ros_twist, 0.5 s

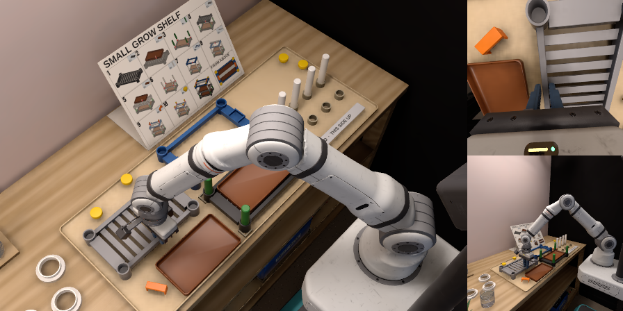R 510 347 40, 0 0 -100, 100 3 0, 17. Base. Camera -27 625 1286, 39 -40 -83, -71 -70 0

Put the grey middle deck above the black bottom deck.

twist: {linear: {x: 0.001, y: 0.000, z: 0.023}, angular: {x: 0.00, y: 0.00, z: 0.00}}
gripper: {position: 0.000}
cmd_vel: {linear: {x: 0.000, y: 0.000}, angular: {z: 0.000}}
